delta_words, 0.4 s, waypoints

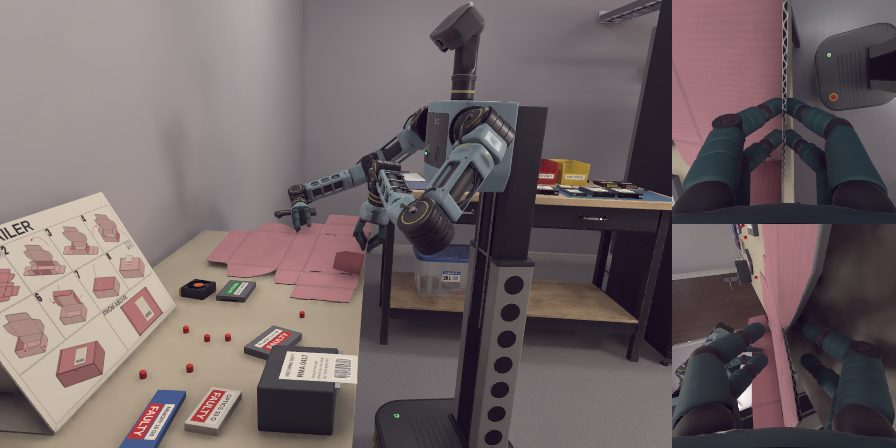R -95 405 1439, 16 33 -93, 5 94 34, 35, tips 18 -26 131, 19 26 130, -19 26 131, -19 -25 131. L 101 384 1246, -16 96 23, 97 19 -13, 0, tips 19 6 131, 19 -7 131, -19 -7 130, -19 6 130. Base. Camera 464, 1 25 97, 100 -3 0

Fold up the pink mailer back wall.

R right 4 down 2 near 16 tipaway 0 close 16t500509501i500491501m500491501r500508501 L left 1 up 1 away 1 tipaway 0t500477486i500533476m500530479r500470480 B500499500
